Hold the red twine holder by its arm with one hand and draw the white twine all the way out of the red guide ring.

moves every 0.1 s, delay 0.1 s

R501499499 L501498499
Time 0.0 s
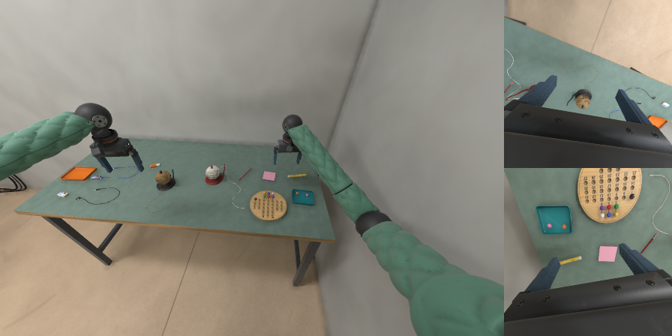C541 R545646428500600500400500496110e606638327 L376616379500600500400500496110e312575271

R500500499 L501498499
R493504502502497502500
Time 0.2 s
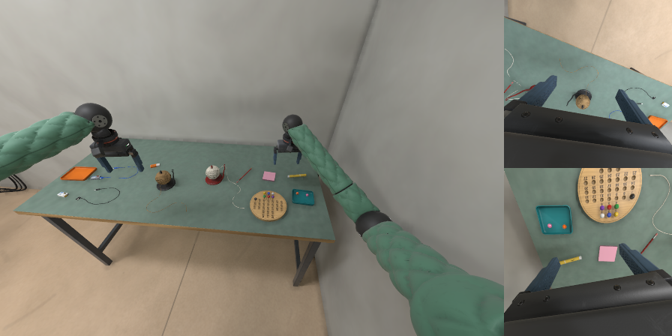C541 R544646428500600500400500496110e606638327 L376616379500600500400500496110e312575271

R481510506505494505500
R469516509508491507500
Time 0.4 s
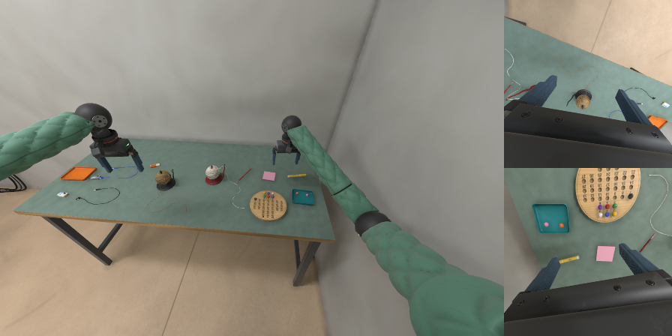C541 R540649429497600503400497492110e604640327 L376616379500600500400500496110e311575271

R458521512511488508500
R450523514514485510500
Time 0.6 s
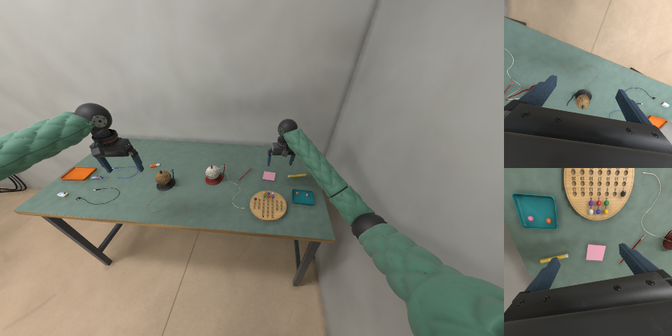C541 R531654432491599510402492483110e601642326 L376616379500600500400500496110e311575271

R446521513515485511500
R444520511516485511500
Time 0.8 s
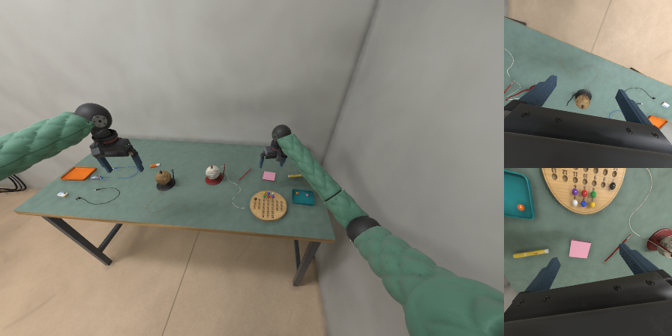C541 R523658435484597517404488473110e599644325 L376616379500600500400500496110e312575271

R447515509516486510500
R453511506515488509500e482510497
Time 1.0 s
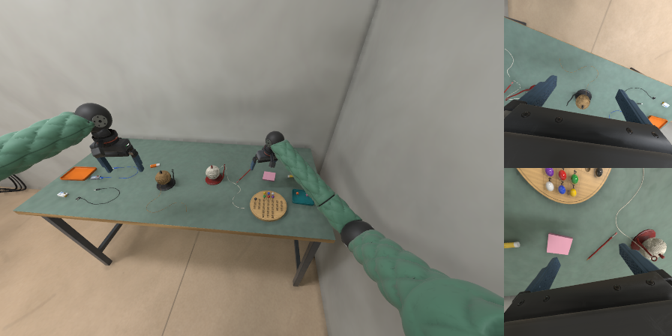C541 R508663438472592527410485459110e593649323 L376616379500600500400500496110e312575271

R462508503513490507500e485507497
R475504502509493505500e487505499 L502498499
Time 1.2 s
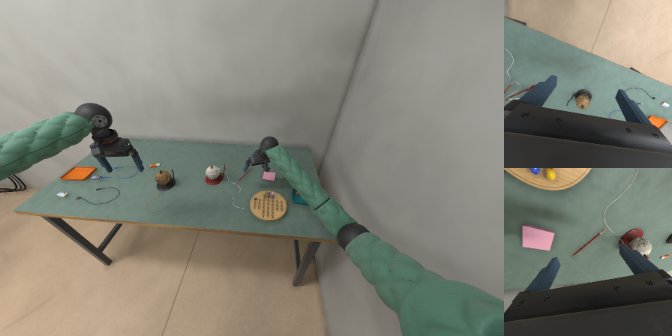C541 R500665439466589532414485452110e592650322 L376616379500600500400500496110e312575271

R488500501505497503500
hold
